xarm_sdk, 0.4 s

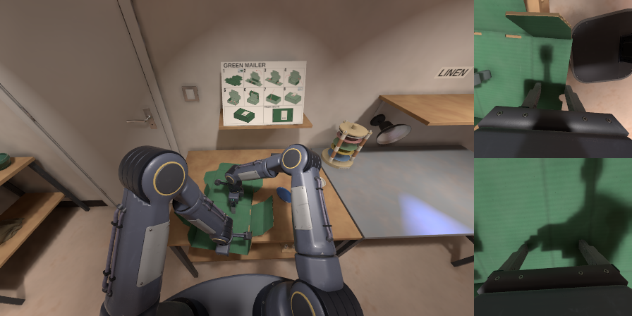R 520 -64 15, 0 0 -100, 97 -26 0, 104. L 310 -1 33, 13 -4 -99, -96 26 -13, 48. Base. Camera 53 -12 767, 73 -10 -68, -13 -99 0
right.set_servo_cartesian([520.4, -63.6, 14.8, -180.0, 0.0, 75.1])
right.set_gripper_position(805)
left.set_servo_cartesian([309.9, -1.1, 33.2, -172.3, -0.4, -105.4])
left.set_gripper_position(370)
base.move(0.0, 0.0, 0.0)

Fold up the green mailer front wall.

right.set_servo_cartesian([519.9, -64.7, 4.1, -179.9, 0.1, 75.0])
right.set_gripper_position(808)
left.set_servo_cartesian([310.5, -1.2, 12.2, -172.1, 0.2, -105.6])
left.set_gripper_position(513)
